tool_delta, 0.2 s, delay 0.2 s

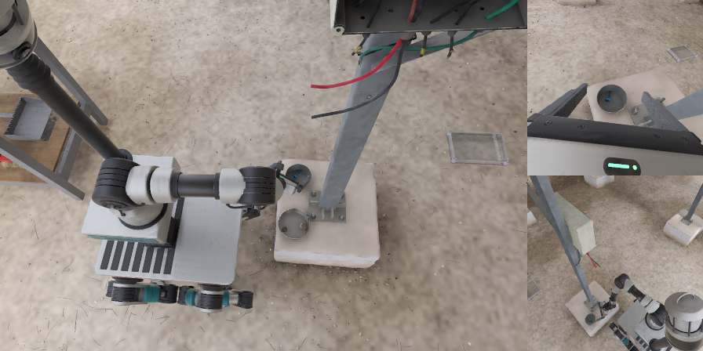R 59 1300 604, 39 67 63, 85 0 -53, 128. Camera 1498, -5 91 41, 100 5 0

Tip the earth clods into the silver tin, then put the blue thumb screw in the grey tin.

done
